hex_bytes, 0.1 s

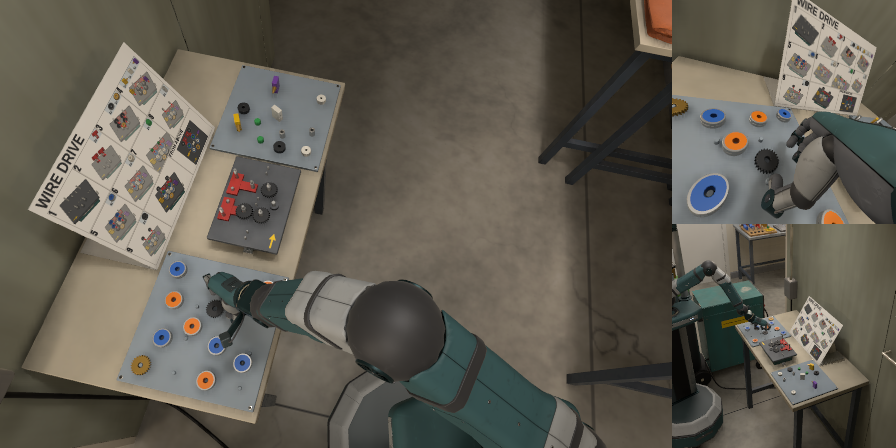R -208 930 199, -23 95 -18, -63 0 78, 30, tips 16 16 107, 16 78 108, 6 43 74. Base. Camera 1827, 4 92 39, 100 -5 0

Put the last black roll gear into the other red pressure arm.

81D8208718067FF7E9B08800800800800800800800800800800800800
